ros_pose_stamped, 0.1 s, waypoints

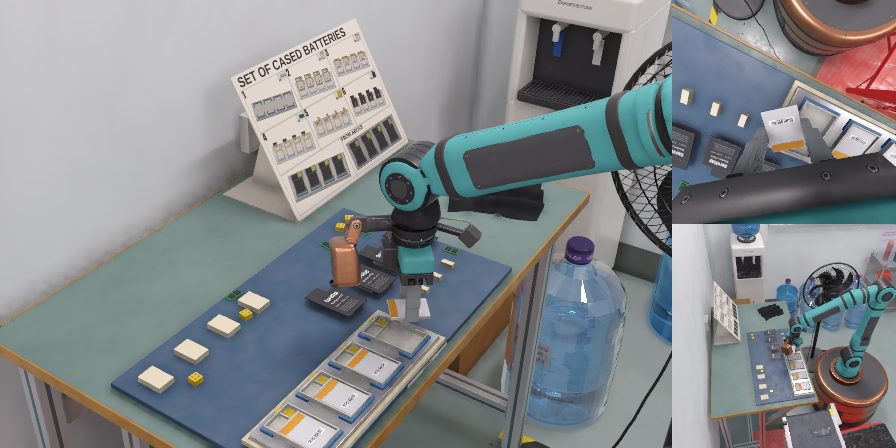R 512 -33 67, 0 0 -100, -61 79 0, 45. Camera 34 904 863, 47 -71 -53, -84 -55 0
pose: {position: {x: 0.5119, y: -0.0331, z: 0.0673}, orientation: {x: 0.323, y: -0.946, z: 0.001, w: 0.002}}
gripper: {position: 0.0454}

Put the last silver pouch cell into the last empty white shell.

pose: {position: {x: 0.5063, y: -0.0083, z: 0.0668}, orientation: {x: 0.128, y: -0.992, z: 0.000, w: 0.001}}
gripper: {position: 0.0423}
